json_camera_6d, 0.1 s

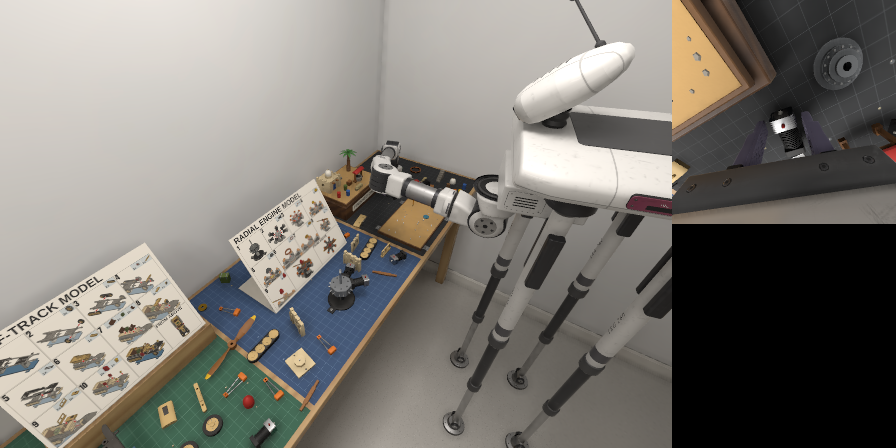R 255 -164 1620, 3 76 65, 80 -41 44, 48. Base. Camera 965, -3 -76 -65
{"arm": {"position": [0.255, -0.164, 1.620], "rotation": [-0.602, -0.504, 0.620, 0.798, -0.412, 0.440], "gripper": 0.048}, "base": [0.000, 0.000, 0.000]}

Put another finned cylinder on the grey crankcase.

{"arm": {"position": [0.255, -0.159, 1.624], "rotation": [-0.601, -0.505, 0.619, 0.798, -0.412, 0.440], "gripper": 0.048}, "base": [0.000, 0.000, 0.000]}
